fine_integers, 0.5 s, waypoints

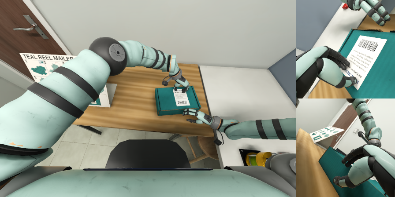R 303 -210 66, 25 64 -73, 49 56 66, 36, tips 13 15 104, 18 63 105, 4 63 105. L 460 -190 92, 4 -1 -100, 23 97 0, 29, tips 12 -19 105, 17 -61 106, 3 -59 105. Base. Head 0 53. Camera 122 -1 581, 50 0 -87, 0 -100 0
30333,-21039,6580,8882,27362,11386,3550,1291,1510,10429,1802,6292,10511,366,6348,10519,46035,-19045,9179,3625,30809,-58,2860,1194,-1861,10462,1714,-6078,10578,325,-5883,10513,0,0,0,-16,9319

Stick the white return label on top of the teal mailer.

31384,-21318,5169,8150,28051,10407,3527,1335,1536,10462,1798,6297,10508,369,6310,10512,42953,-19295,8632,3656,30816,-80,2490,1241,-2239,10455,1786,-6040,10588,327,-5912,10521,3,0,-4,-21,9319
